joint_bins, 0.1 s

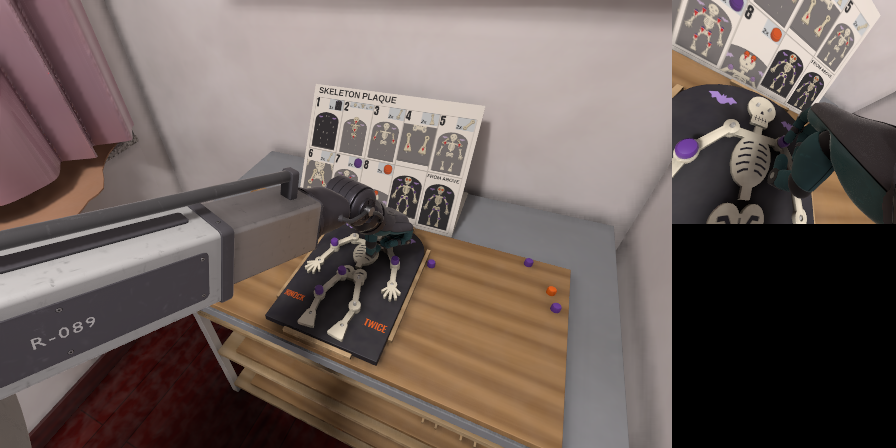R joints -2 73 122 -2 -36 2, 735 35 814, 0 -1 -100, 100 1 0, 5, tips 17 30 104, 19 64 103, 6 36 86, -9 31 79, -18 32 70. Torso joints 691. Base. Camera 296 -323 1382, 49 57 -66, 72 -69 -6

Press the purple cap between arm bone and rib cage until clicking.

128 128 129 128 128 128 17 128 128 128 128 128 128 128 128 128 128 128 128 128 128 128 128 128 128 128
